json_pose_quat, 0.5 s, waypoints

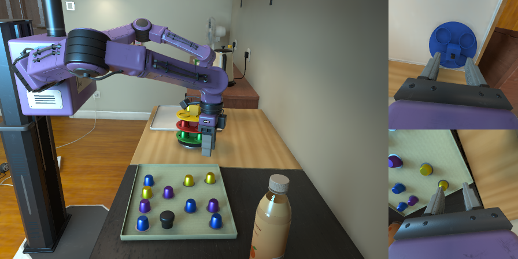R 574 -312 96, -1 0 -100, 35 94 0, 42. L 624 288 88, 0 0 -100, 7 100 0, 56. Base. Camera 457 -1099 490, 8 92 -38, 100 -7 3
{"right": {"position": [0.574, -0.312, 0.096], "rotation": [0.003, -0.178, -0.984, -0.002], "gripper": 0.042}, "left": {"position": [0.624, 0.288, 0.088], "rotation": [0.000, 0.036, 0.999, -0.002], "gripper": 0.056}, "base": [0.000, 0.000, 0.000]}

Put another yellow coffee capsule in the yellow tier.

{"right": {"position": [0.579, -0.353, 0.058], "rotation": [-0.001, -0.157, -0.988, 0.000]}}
